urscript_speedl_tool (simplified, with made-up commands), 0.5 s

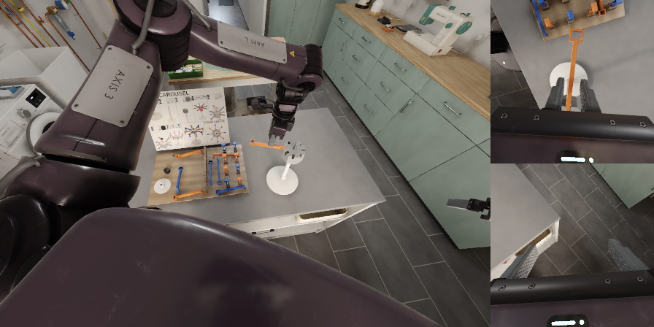R 568 386 108, 40 83 39, 86 -20 -47, 110. L 97 466 402, -12 99 3, 23 0 97, 24. Base. Head 22 57. Camera 1609, 0 84 54, 100 0 0

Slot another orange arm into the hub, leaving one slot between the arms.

right: speedl(in_tool([0.000, -0.001, -0.002, 0.00, 0.00, 0.00]), a=5)
right: rq_move(0)
left: speedl(in_tool([0.234, -0.064, 0.043, 0.00, -0.08, -0.24]), a=5)
left: rq_move(200)
set_base([0.000, 0.000, 0.000])
set_head([0.00, 0.00])
